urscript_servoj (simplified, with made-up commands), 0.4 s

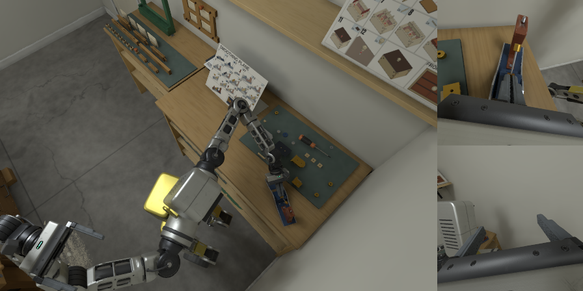R joints 58 145 47 71 -38 115 -158, -39 -273 683, 97 6 -24, 8 -99 7, 110. L joints 65 91 -90 123 -78 27 -36, 385 265 68, 44 -56 -70, -79 -61 0, 3. Torso joints 437. Base. Camera 314 -164 1321, -23 41 -88, 93 37 -7
right: servoj([1.0208, 2.5358, 0.8280, 1.2310, -0.6608, 2.0107, -2.7631])
right: rq_move(0)
left: servoj([1.1357, 1.5819, -1.5767, 2.1523, -1.3591, 0.4782, -0.6292])
left: rq_move(247)
set_torso([0.437])
set_base([0.000, 0.000, 0.0000])

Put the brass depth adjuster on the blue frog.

left: servoj([1.1335, 1.5756, -1.5767, 2.1457, -1.3496, 0.4795, -0.6439])
left: rq_move(254)
set_base([0.000, 0.000, -0.0003])
